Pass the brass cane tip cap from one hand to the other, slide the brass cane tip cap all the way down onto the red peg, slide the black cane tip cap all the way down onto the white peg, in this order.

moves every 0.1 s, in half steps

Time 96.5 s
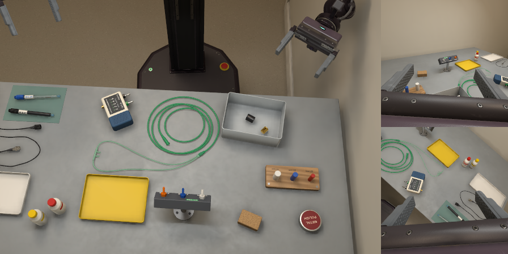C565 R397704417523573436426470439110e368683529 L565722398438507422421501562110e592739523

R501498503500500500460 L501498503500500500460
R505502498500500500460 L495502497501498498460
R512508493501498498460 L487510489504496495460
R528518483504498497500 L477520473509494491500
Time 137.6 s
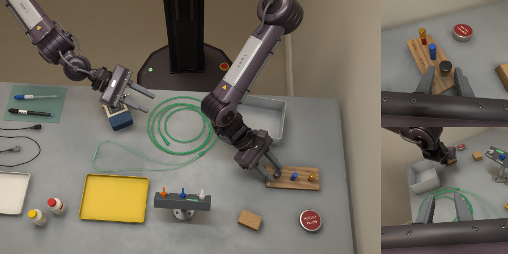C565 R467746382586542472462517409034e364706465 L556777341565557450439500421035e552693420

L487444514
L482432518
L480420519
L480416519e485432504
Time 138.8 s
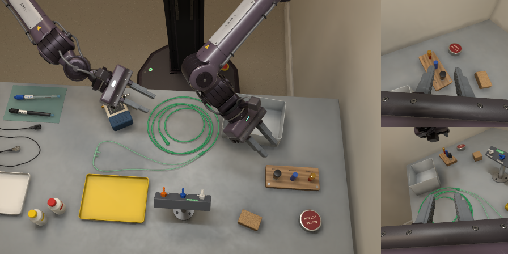C565 R468746382586542472462518409034e365706465 L548746347565557450439500420035e549667422

hold
hold
hold
hold
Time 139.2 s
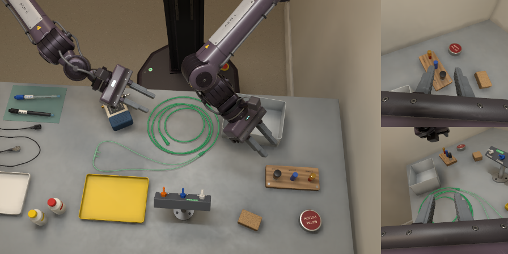C565 R467746382586542471462517409034e364706465 L548746347565557450439500420035e549667422

hold
hold
hold
hold
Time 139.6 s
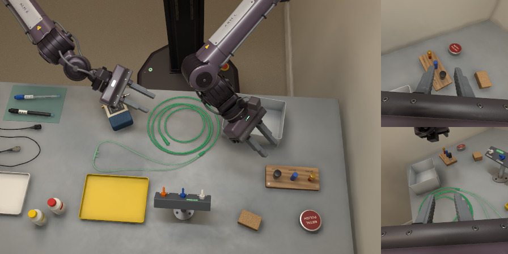C565 R467746382586542471462517409034e364706465 L548746347565557450439500420035e549667422

done
